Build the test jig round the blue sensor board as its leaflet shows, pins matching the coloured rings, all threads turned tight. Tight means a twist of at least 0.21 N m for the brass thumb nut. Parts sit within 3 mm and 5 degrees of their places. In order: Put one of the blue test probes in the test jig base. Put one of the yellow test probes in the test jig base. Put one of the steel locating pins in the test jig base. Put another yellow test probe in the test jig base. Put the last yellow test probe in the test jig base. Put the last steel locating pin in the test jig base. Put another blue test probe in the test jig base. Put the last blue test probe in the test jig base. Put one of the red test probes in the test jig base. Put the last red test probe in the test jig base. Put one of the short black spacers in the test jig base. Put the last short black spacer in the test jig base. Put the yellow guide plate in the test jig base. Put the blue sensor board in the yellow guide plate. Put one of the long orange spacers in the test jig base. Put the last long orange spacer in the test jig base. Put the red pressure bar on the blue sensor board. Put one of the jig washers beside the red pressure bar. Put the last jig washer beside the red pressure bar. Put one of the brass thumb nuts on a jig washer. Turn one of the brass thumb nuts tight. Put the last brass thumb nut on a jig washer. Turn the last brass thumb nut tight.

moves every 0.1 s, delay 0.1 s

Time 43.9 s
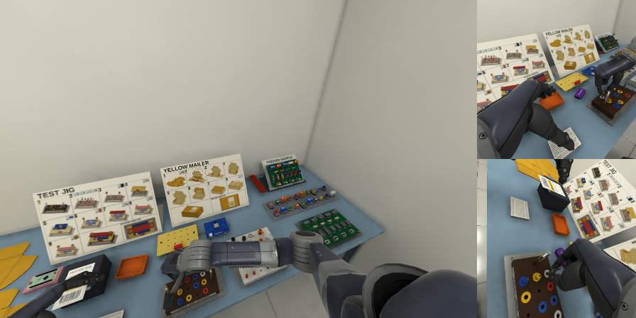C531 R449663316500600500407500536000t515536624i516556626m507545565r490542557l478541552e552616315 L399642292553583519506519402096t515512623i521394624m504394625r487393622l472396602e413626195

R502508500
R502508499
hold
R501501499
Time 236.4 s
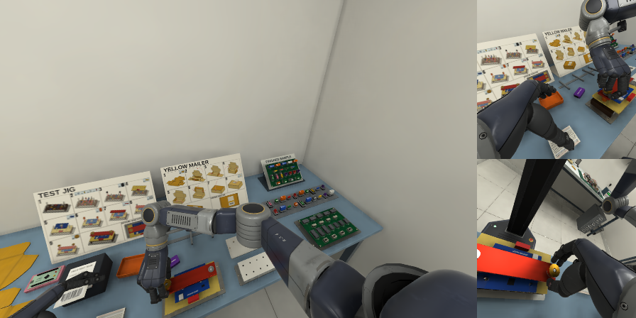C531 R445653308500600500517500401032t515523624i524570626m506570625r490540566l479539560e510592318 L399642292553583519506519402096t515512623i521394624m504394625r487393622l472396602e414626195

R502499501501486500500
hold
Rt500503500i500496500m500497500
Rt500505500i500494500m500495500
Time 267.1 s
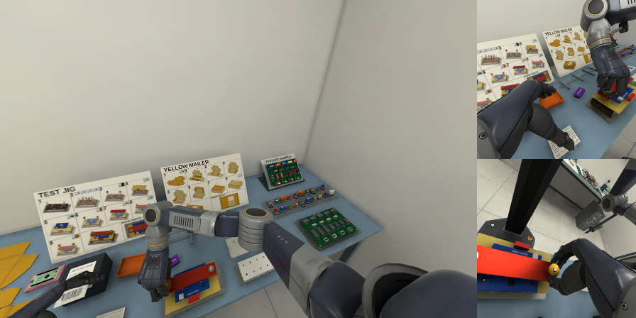C531 R445653308499600501493501400020t513530624i524565625m506564625r490540561l479540555e518598320 L399642292553583519506519402096t515512623i521394624m504394625r487393622l472396602e414626195

R502500499500555501500t504513496i499492498m500494498l500500498
R502500498500553501500r500501497l500501498
R502500498500552500500l500501498e534528485
R501499498500551500500
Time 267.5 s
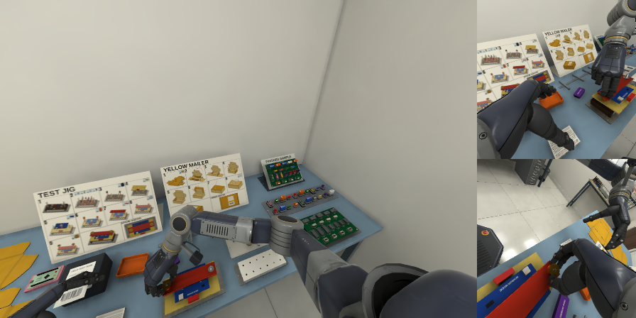C531 R445653308500600501422501437019t513530623i524565625m506563625r490540558l479540553e539608321 L399642292553583519506519402096t515512623i521394624m504394625r487393622l472396602e414626195

R501499498500550501500e514525479
R501499498500549501500t505513497r500501499l500501499
R500499498500549500500
R500499498501551500500
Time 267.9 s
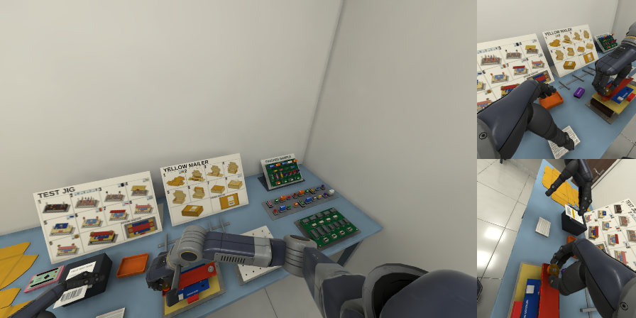C531 R445654308501600500400501508019t513530624i524565625m507563625r490541557l478541551e546620312 L399642292553583519506519402096t515512623i521394624m504394625r487393622l472396602e413626195

R500499498501553500500t505514496m499495498r499502499
R500499498501554500500e462505486
R500499499501555500500
R499499499501555500500
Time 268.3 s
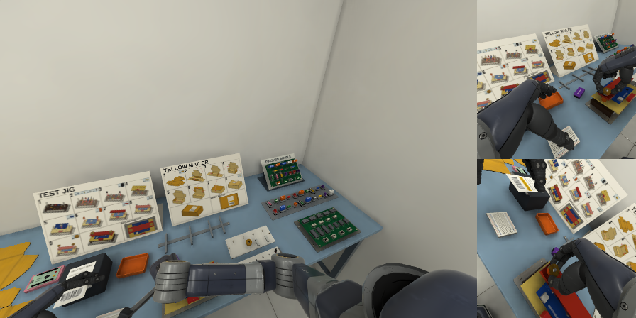C531 R445654308501600499436501577019t514530624i524565625m506563625r490543556l478542551e535625304 L399642292553583519506519402096t515512623i521394624m504394625r487393622l472396602e413626195

R499499500501554500500e450489486
R500498499501540500500
R500498499501518500500
hold
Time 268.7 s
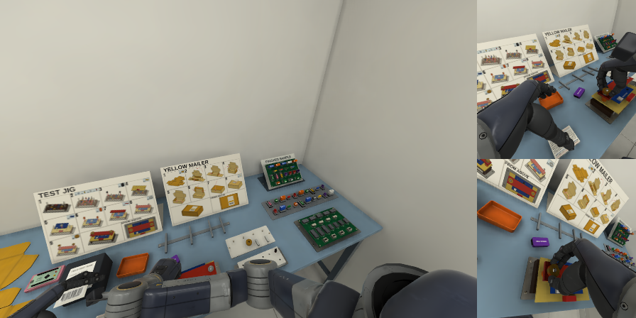C531 R445654308501600499505501600019t514530624i524565625m506563625r490543556l478542551e517623298 L399642292553583519506519402096t515512623i521394624m504394625r487393622l472396602e413626196

R500498500500501500500
hold
Rt506513496
R500499500t503506498i499497499m500498499
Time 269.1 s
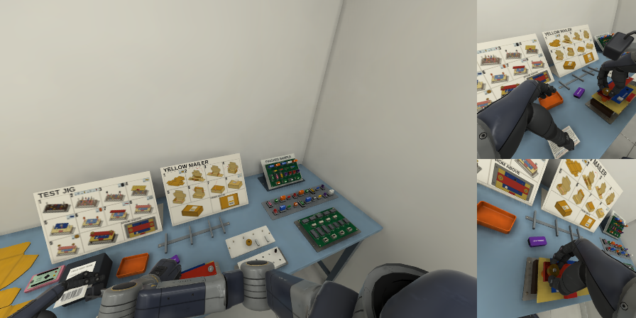C531 R445654308501600499509501600019t514530624i524565625m506563625r490543556l478542551e516622298 L399642292553583519506519402096t515512623i521394624m504394625r487393622l472396602e413626195

R500500500501499500500t500499500i500501500m500501500
R500500500501485500500t500499500i500502500m500502500
R500500500501464500500t500498500i500503500m500503500
R501500500500450500500t500497500i500504500m500504500e544508514
